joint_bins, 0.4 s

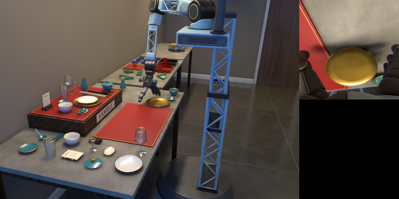R joints 45 84 15 112 41 -20 27, 451 -189 34, 2 3 -100, -33 -94 -4, 152, tips 0 -119 156, 30 118 160, 0 118 160, -30 119 160. Torso joints 900. Base. Camera -96 1778 826, 25 -90 -37, -96 -27 2

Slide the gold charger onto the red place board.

130 119 123 162 95 104 113 255 128 128 128 128 128 128 128 128 128 128 128 128 128 128 128 128
